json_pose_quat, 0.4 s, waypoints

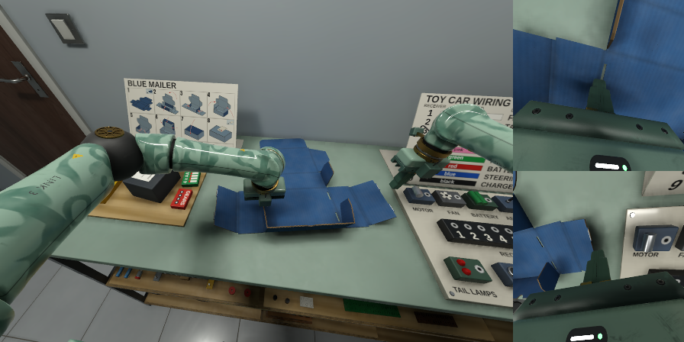R 590 -349 887, 0 12 -99, 19 -97 -11, 0. L 517 42 816, 21 4 -98, 20 -98 0, 0. Base. Head 8 46. Camera 166 12 1320, 69 10 -71, 14 -99 0
{"right": {"position": [0.590, -0.349, 0.887], "rotation": [0.058, -0.994, -0.098, -0.006], "gripper": 0.000}, "left": {"position": [0.517, 0.042, 0.816], "rotation": [0.009, -0.989, -0.101, -0.105], "gripper": 0.000}, "base": [0.000, 0.000, 0.000], "head": [0.143, 0.798]}

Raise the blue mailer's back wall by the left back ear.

{"right": {"position": [0.567, -0.277, 0.918], "rotation": [0.053, -0.994, -0.099, 0.000], "gripper": 0.049}, "left": {"position": [0.518, 0.042, 0.804], "rotation": [0.008, -0.990, -0.102, -0.102], "gripper": 0.004}, "base": [0.000, 0.000, 0.001]}
